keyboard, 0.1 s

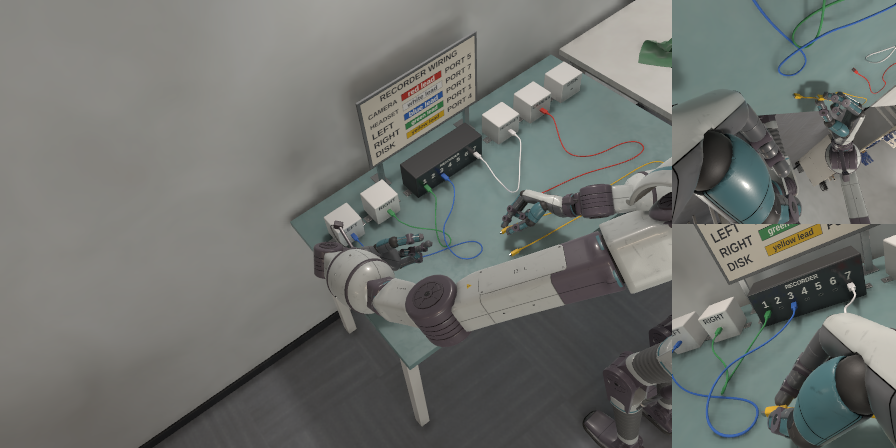R 224 1493 1055, -74 61 -30, -36 3 93, 0, tips 23 46 153, 24 70 155, 9 56 79. L -30 1343 929, 91 -41 3, -41 -91 -6, 11, tips 21 -36 153, 23 -80 155, 9 -54 93. Base. Camera 1560, -15 79 60, 98 19 0

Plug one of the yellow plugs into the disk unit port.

R> d1 r19 w9 k1 e2 thumb 0 2 0 index 0 -3 -1 L> x1
